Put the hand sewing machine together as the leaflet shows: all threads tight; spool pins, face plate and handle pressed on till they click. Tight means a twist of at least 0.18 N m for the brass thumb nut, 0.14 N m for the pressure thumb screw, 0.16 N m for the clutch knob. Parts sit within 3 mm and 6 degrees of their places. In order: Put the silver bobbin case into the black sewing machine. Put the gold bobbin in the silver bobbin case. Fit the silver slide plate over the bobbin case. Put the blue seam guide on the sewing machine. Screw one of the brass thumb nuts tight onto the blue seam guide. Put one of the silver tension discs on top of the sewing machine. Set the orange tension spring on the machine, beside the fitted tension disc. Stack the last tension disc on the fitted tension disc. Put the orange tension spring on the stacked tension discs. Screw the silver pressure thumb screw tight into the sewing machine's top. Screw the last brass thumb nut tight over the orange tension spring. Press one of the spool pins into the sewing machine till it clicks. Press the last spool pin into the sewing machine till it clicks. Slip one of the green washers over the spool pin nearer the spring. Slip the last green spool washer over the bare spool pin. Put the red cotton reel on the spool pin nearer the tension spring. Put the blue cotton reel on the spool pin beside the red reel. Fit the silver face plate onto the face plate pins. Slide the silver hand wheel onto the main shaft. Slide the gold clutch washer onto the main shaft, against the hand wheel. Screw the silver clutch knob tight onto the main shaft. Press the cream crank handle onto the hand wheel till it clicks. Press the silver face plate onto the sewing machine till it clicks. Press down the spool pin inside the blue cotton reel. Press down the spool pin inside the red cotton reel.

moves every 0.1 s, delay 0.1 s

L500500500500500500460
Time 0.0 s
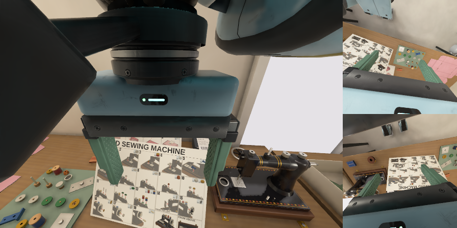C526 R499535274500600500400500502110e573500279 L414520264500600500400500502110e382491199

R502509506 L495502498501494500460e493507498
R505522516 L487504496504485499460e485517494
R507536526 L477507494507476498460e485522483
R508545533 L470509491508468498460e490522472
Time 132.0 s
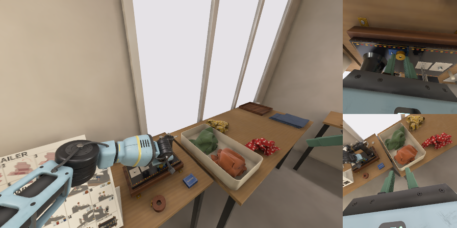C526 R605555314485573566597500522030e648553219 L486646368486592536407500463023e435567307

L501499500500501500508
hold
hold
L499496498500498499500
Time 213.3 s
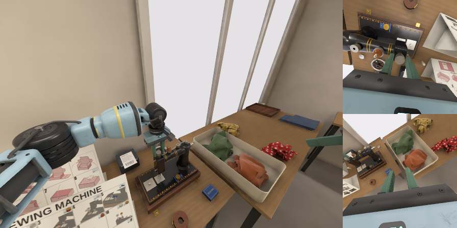C526 R605555314485573566597500522030e648553220 L487605351500600500428500430032e423551307

L501500500500446500500
L500500500500446500500
L500500500500446500500
L500500500500446500500
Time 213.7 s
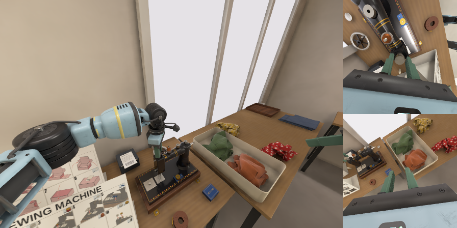C526 R605555314485573566597500522030e648553220 L487605351500600500503500400032e423551307

L500500500500446500500
L500500501500447500500
L500500501500447500500e499496500
L500500500500446500500
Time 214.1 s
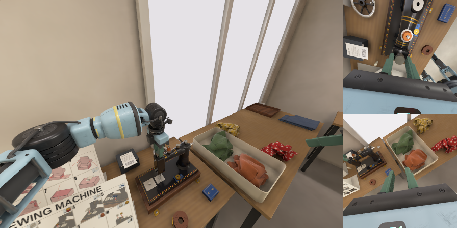C526 R605555314485573566597500522030e648553220 L487605351500600501575500434032e423550307

L499500500500446500500
L500500500500446500500
L500500500500446500500
L500500500500446500500
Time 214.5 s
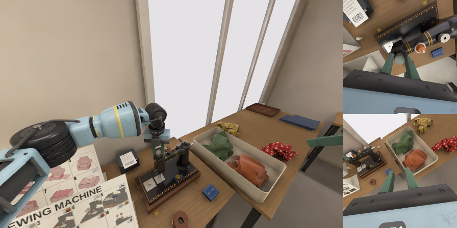C526 R605555314485573566597500522030e648553220 L487605351499600501599500510032e423550307

L500500500500447500500
L500500500500446500500
L500500500500446499500
L500500500500447499500
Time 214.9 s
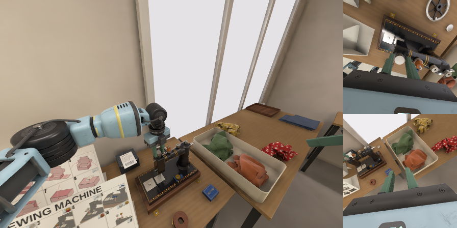C526 R605555314485573566597500522030e648553220 L487605351499600501560499580032e423550307

L500501499499446500500
L500500499499446500500
L500500500499450500488
L500500500500469500500e500496499
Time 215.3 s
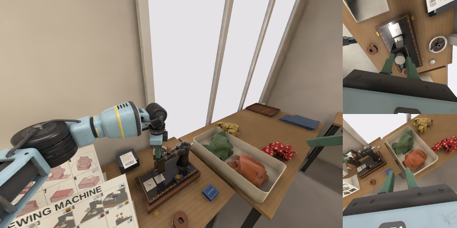C526 R605555314485573566597500522030e648553220 L487605351499600500485500599032e423550307

L500500500500489500500
hold
hold
L500500500500500500494
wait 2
L500500500500523500500
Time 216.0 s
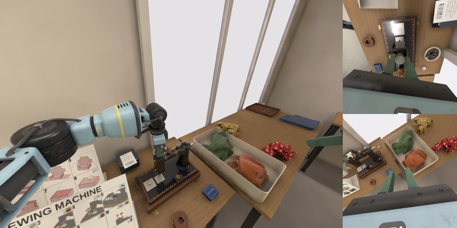C526 R605555314485573566597500522030e648553220 L487605351499600500475500597025e423549307

L500500500500546500500
L500500500500554500500
L500500500500554500500
L500500500500554500500
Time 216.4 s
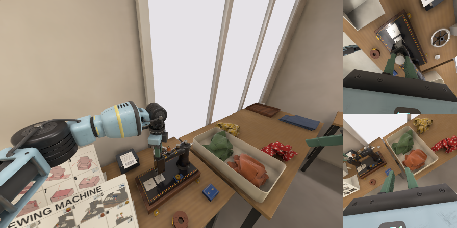C526 R605555314485573566597500522030e648553220 L487605351499600500539500592025e423550307

L500500500500554500500
L500500501500554500500
L500500501500554500500
L500500501500554500500
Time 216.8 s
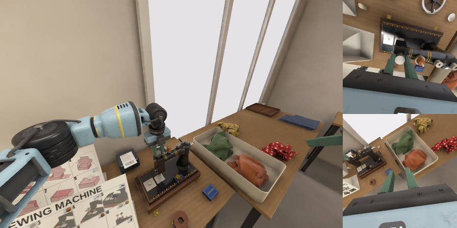C526 R605555314485573566597500522030e648553220 L487605351499600500594501534025e423550308

L501500501500554500500
L501500500500554500500
L501500500500554500500
L501500500500554500500
